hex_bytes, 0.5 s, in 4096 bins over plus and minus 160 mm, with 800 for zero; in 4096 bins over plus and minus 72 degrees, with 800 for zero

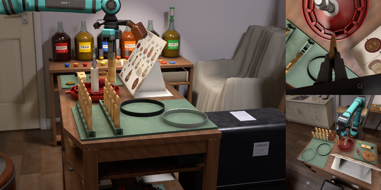R -137 388 1829, 0 100 -9, 34 8 94, 7. Camera 594, 0 30 95, 100 -1 0

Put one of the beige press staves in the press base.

916A9286986986FCC5FFF
